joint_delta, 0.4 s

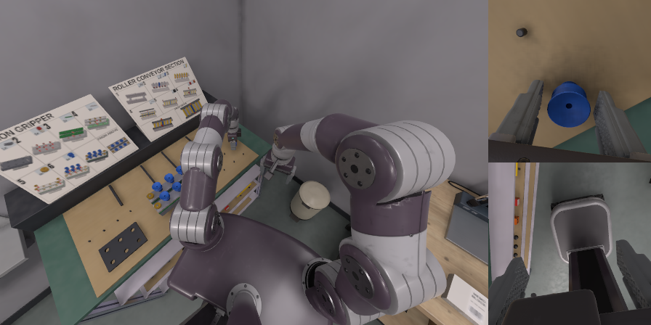R joints -38 15 17 105 0 43 38, 348 36 1062, 0 0 -100, 0 -100 0, 94. L joints 15 59 18 56 0 47 -82, 562 325 890, 0 0 -100, 92 40 0, 54. Torso joints 769. Base. Camera 8 29 1632, 51 21 -83, 38 -92 0

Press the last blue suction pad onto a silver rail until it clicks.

R500501500499500500500500 L502504497496502505493471 B500500500
